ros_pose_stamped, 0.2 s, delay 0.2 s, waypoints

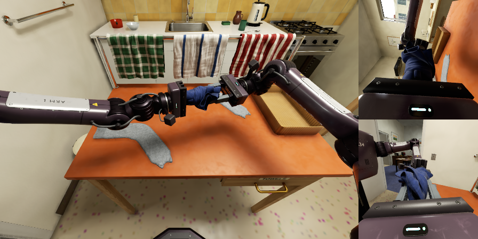R 523 -94 1072, -31 95 0, 93 31 17, 45. L 522 -85 1072, 31 -95 0, -3 -1 -100, 6. Base. Head 0 46. Camera 137 -1 1355, 69 0 -72, 0 -100 0
right_pose: {position: {x: 0.5228, y: -0.0940, z: 1.0721}, orientation: {x: -0.363, y: -0.608, z: -0.461, w: 0.534}}
right_gripper: {position: 0.0446}
left_pose: {position: {x: 0.5221, y: -0.0855, z: 1.0724}, orientation: {x: -0.121, y: 0.697, z: -0.699, w: 0.099}}
left_gripper: {position: 0.0056}
base: {forward: 0.0000, left: 0.0000, turn_left: 0.000}
head: {pan: 0.000, tilt: 0.800}

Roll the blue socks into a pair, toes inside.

right_pose: {position: {x: 0.5233, y: -0.0934, z: 1.0717}, orientation: {x: -0.363, y: -0.608, z: -0.464, w: 0.533}}
right_gripper: {position: 0.0438}
left_pose: {position: {x: 0.5206, y: -0.0864, z: 1.0721}, orientation: {x: -0.123, y: 0.698, z: -0.699, w: 0.099}}
left_gripper: {position: 0.0106}
base: {forward: 0.0003, left: 0.0003, turn_left: 0.000}
